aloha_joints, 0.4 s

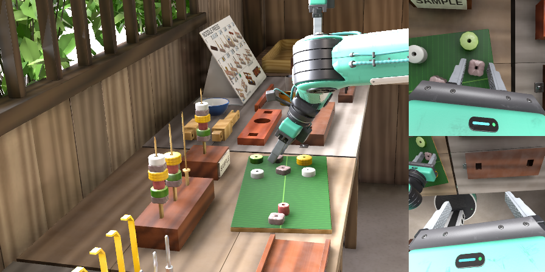R joints 104 73 -87 117 -78 103 -134, 471 -381 310, 0 0 -100, 0 -100 0, 110. L joints 85 -6 -113 83 54 -63 -92, 580 -185 30, 48 -14 -87, -29 -96 0, 43. Torso joints 599. Camera 476 1330 608, 18 -93 -32, -98 -17 -6
[1.483, -0.109, -1.972, 1.455, 0.948, -1.093, -1.597, 0.39, 1.816, 1.266, -1.511, 2.050, -1.370, 1.796, -2.333, 1.00, 0.599]

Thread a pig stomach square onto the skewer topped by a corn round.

[1.483, -0.109, -1.972, 1.454, 0.950, -1.093, -1.599, 0.36, 1.816, 1.266, -1.511, 2.049, -1.370, 1.796, -2.333, 1.00, 0.599]
